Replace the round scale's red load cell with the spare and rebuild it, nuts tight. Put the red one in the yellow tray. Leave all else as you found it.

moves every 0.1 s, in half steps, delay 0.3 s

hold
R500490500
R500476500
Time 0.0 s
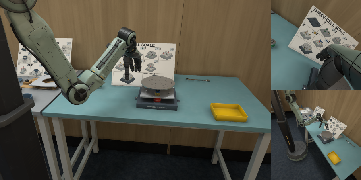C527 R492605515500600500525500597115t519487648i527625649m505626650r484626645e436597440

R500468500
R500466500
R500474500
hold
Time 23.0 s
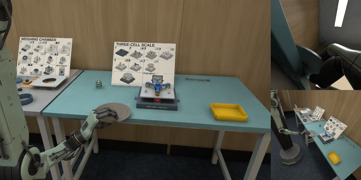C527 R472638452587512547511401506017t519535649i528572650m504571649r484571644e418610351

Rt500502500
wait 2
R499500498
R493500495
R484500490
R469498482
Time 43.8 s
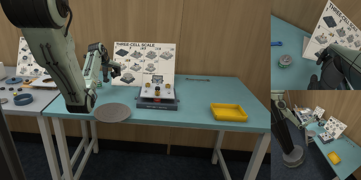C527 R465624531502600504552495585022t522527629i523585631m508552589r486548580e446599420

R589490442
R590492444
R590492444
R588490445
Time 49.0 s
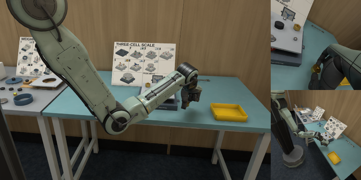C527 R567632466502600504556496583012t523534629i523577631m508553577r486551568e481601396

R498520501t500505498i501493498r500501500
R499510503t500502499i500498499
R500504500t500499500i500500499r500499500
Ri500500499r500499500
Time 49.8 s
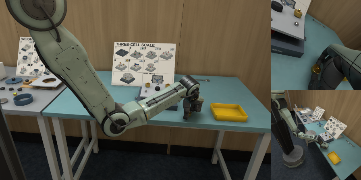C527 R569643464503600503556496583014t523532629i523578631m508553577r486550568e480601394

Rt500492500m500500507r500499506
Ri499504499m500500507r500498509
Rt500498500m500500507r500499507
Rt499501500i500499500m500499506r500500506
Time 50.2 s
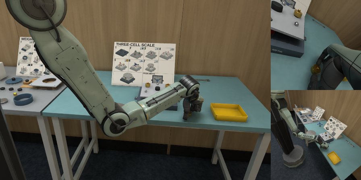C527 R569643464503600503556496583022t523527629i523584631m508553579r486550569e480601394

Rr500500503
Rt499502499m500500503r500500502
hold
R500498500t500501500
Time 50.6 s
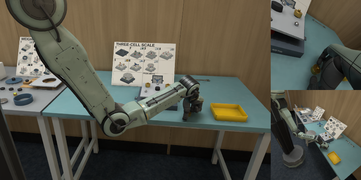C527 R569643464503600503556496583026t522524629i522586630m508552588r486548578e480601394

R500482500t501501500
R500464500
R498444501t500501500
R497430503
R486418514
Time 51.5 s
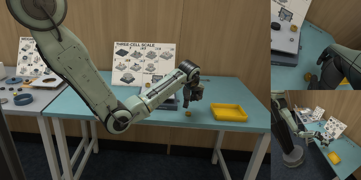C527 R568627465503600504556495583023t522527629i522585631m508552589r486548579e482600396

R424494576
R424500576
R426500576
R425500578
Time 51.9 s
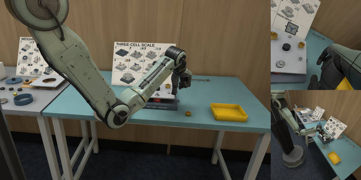C527 R555616478503600504555495583023t522527629i522585631m508552589r486548579e480599402

R425500578502498499500
R427500573
R432500567
R444500556
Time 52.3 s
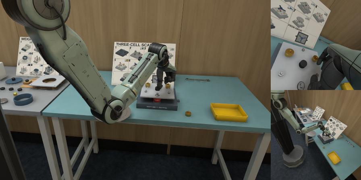C527 R536616498503600503555496583023t522527629i522585631m508552589r486548579e474599409

R462500540
R482500520
hold
hold
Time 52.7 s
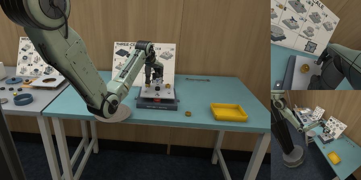C527 R523616512503600503555496584023t522527629i522585631m508552589r486548579e469598415

hold
R500500500
R493506505
R487518509
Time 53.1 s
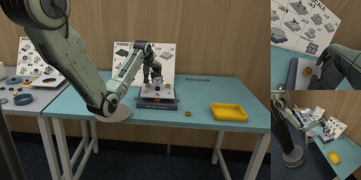C527 R522616513503600504555495584023t522527629i522585631m508552589r486548579e468598416

R484528508
R491534504
R498532501t500503500i500496500
R500526500t500505500i500495500
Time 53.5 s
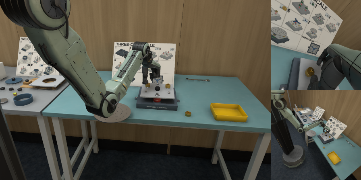C527 R520618514503600504555495584023t522527629i522585631m508552589r486548579e467598416

R500516500i501495500
R500506500t500503500i501495500
Rt500502500i501495500
Rt500502500i500495500
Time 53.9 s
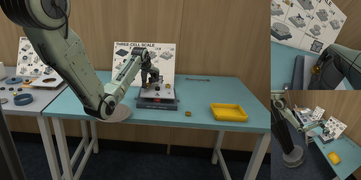C527 R519626515503600504555496584018t522530629i523581631m508552589r486548579e466599414

Rt500499499i500499499
Rt501502499i501496498m500500497r500500498
Rt501506497i501494496m500500496r500500496
hold
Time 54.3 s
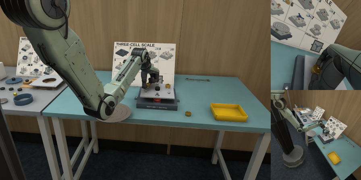C527 R519626515503600504555495584014t522532629i523577631m508552589r486548579e466599414

R500494500t500508497i501492497m500500496r500500496
R500486500t500507498m500500496r500500497
R500482500m500500496r500500497
R500480500i501491497m500500496r500501497
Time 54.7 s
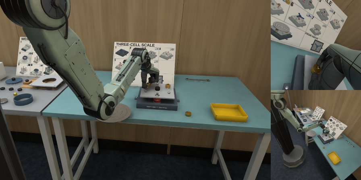C527 R519626515503600504555495584012t523533628i523577630m508552586r486548576e466599414

R500478500
R500474500m500500496r500501497
R500478500
Rm500501497r500501497
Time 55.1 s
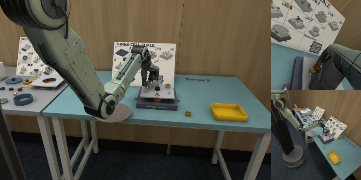C527 R519622515503600504555495584012t522534629i523577630m508553580r486549572e466599415

hold
hold
R478500498m500501499r500502499
R451502495498498501500
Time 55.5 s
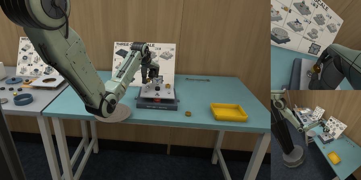C527 R519619515503600504555495584012t522534629i523577631m508553577r486550569e467598416

R425508490
R408516488
R403530488
R410546490500498500500
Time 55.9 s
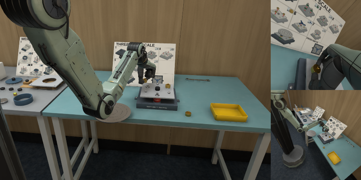C527 R514619514503600503554496584013t522534629i523577631m508554576r486552567e464599415

R428566491
R448578494
R471570496
R489554498
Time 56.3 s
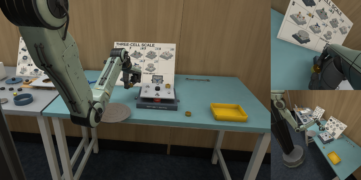C527 R492627512503600503553495584013t522534629i523577631m508554576r486552567e455604407

R497536499
R499522498t500505498i501493497
Rt500502499i500498499
Rt500499500i500501500
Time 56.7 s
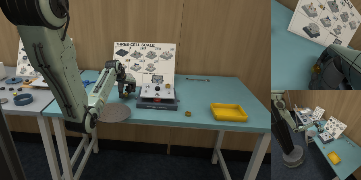C527 R486640511503600503553496585013t522534629i523577631m508554576r486552567e451606401

hold
Rt500498500
R500500500i500500499
Rt500497500i500503500
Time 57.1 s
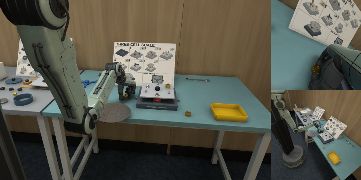C527 R486643511503600503553496585014t522533629i523579631m508554576r486552567e450607400

Rt500493501i499508499m500499504r500498503
Rt500493500m500498508r500497507
Rt500497500i499504500m500498509r500497508
Rt500500499m500499509r500498508
Ri500499500m500500506r500499506
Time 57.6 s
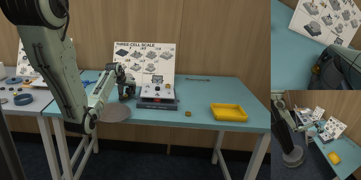C527 R486643511503600503553496585022t522528629i523584630m508554578r486551569e450607400

Rt500501500i500499500
Rm500500502
Rm500500501
R500496500
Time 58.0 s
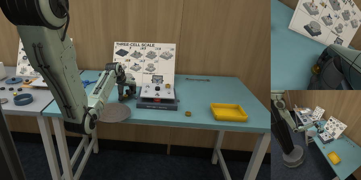C527 R486643511503600503553496585024t522526628i522586630m508552588r486548578e450607400

R500482500
R501464502
R502448499
R504434500
R517420500
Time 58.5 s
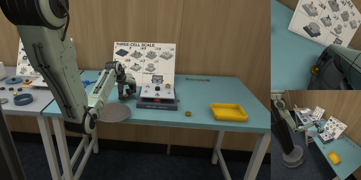C527 R486641511503600503553496585023t522527629i522585630m508552589r486548579e450607400

R534414500
R562430500
R585454499
R598478499
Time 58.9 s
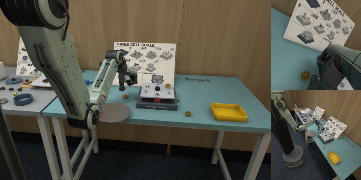C527 R489625511503600504553495585023t522527629i522585630m508552589r486548579e452605405

R603492499
R603498499
R603498499
R603498499502500499500
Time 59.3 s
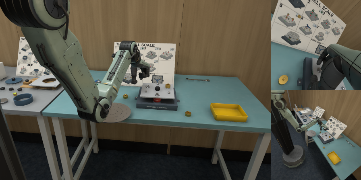C527 R508616511502600503553496585023t522527629i522585630m508552589r486548579e460602412

R604500498
R600500498
R591500497
R573500500
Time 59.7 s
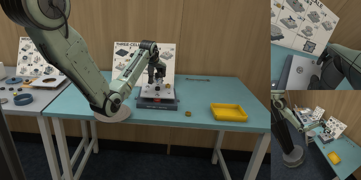C527 R527616511502600503553496585023t522527629i522585630m508552589r486548579e471597416

R551500500
R526498501
hold
hold
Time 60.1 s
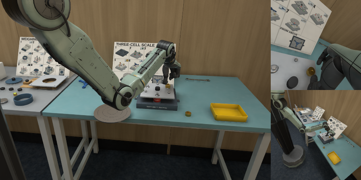C527 R549616510502600503553496585023t522527629i522585630m508552589r486548579e482591419

hold
R491512505
R482526509
R486534508
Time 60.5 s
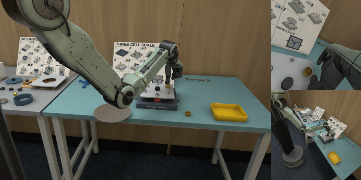C527 R551616510502600504553496585023t522527629i522585630m508552589r486548579e484590420

R493536503t500502500i500498500
R498530501t500505500i501495500
R500522500
R500510500t500504500i501495500
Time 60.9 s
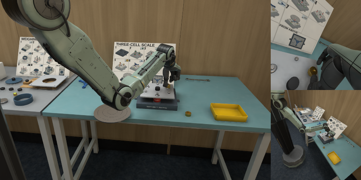C527 R548622512502600504553496585023t522527629i522585630m508552589r486548579e482591419

Ri500495500
Ri500495500
Rt500498500i500499500
Rt500501499i500498499m500500499r500500499
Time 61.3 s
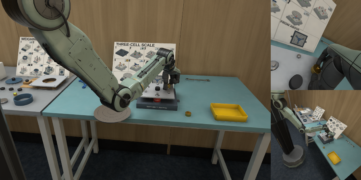C527 R548626512502600504553496585015t522532629i523580630m508552589r486548579e481592418

Rt501505497i501495497m500500496r500500497
Rt501507497i501493497r500500496
R500498500m500500496
R500490500t500507498i501492497m500500496r500500497
R500482500m500500496r500500497
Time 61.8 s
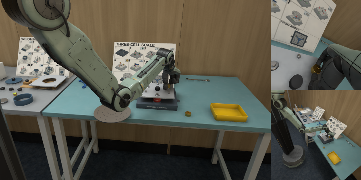C527 R548626512502600504553496585013t523533628i523577630m508552587r486548577e481592418

R500480500i501491497m500500496r500501497
R500478500m500500496r500501497
R500476500
R500476500m500500497r500501497
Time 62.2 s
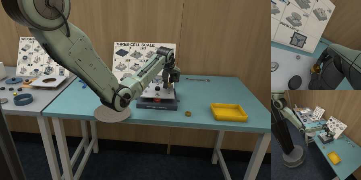C527 R548624512502600504553496585012t523534628i523577630m508552583r486548574e481592418

R500484500
Rm500501498r500501497
hold
hold
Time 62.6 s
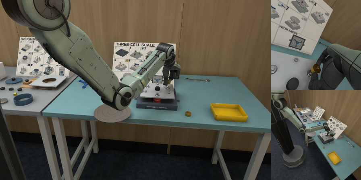C527 R548619512503600504553495585012t523534629i523577631m508552578r486550570e482591419

R522500491m500501499r500501499
R547502484
R574506476
R591514469
R594530466
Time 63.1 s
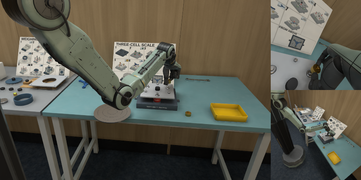C527 R549619511502600504553496585012t523534629i523577631m508553577r486550568e483591419

R588546468
R572564475
R553576482
R528570489
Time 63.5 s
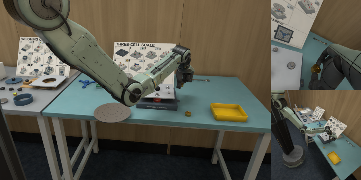C527 R568623505502600503553496585012t523534629i523577631m508554576r486551567e493586418

R511556496
R502536499
R500520500t500505498i501493497
R498510501t500502499i500498499
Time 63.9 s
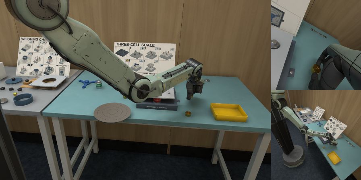C527 R580636501501600503553497585012t523534629i523577631m508554576r486551567e499582418

Rt500499500i500501500
R500500500
Rt500498500
Ri500501500
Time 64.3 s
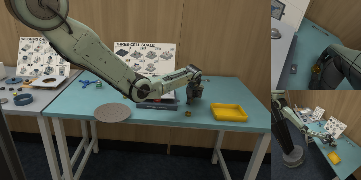C527 R581643500502600504553496585013t523534629i523577631m508554576r486551567e500581418

Rt500497500i500503500
Rt500492501i499508499m500499504r500499504
Rt500494500i499506499m500499507r500497507
Rt500497500m500500507r500498509
Rm500500507r500498507
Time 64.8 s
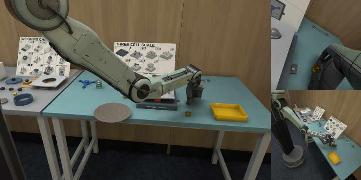C527 R581643501502600504553496585016t522532629i523579631m508554576r486551567e500582418

Rm500500506r500500505
Rm500499506r500500503
Rr500500502
hold
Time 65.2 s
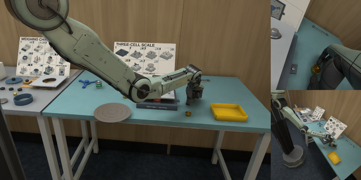C527 R581643500502600504553496585025t522526629i522586630m508553583r486549575e500582418

R500498500t500502500i500499501r500500501
R500482500t500506500i501495501
R500464500500502500500t500509500i501492501
R496444501500516500500t500509500i501495500
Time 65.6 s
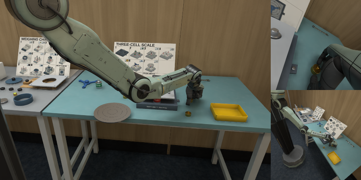C527 R581643500502600504553496585024t522526629i522586630m508552589r486548579e500582418

R491432504498530501500i501494500
R476430509498542501500t500496499i500498499
R462434517498550501500t500497499i500495498m500500498r500500498
R449450524497554503500t500497500i500498500m499500500r501500500
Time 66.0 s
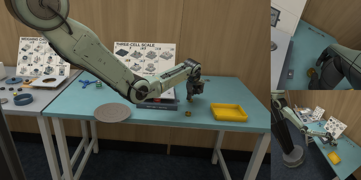C527 R580634501503600504560495580011t522535629i523579631m508552589r486548580e498583417

R442468527497554503500t500503500m500500501r500500501
R437484526498554501500t500504501m500500501r500500501
R435494527498552501500t500501499i500498499
R434498530498552501500t500503499i501495498m500500498r500500498
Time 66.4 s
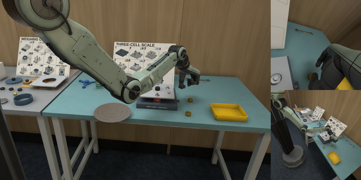C527 R571621504502600502585497552011t522533629i524575630m508552589r487548579e490585422

R434500530496554501500t500502500i500500499m500501500r500500499
R432500530497554503500t500502500i500499500m500501500
R431500531499552503500i499503501m500500501r500500501
R426502531498552501500
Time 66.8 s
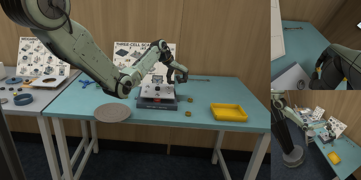C527 R557620510502600501599498514007t523536628i524573630m508552588r487548579e482585430

R422500532498550501500
R432498528499540503500
R448500520499528503500
R470500512499514503500
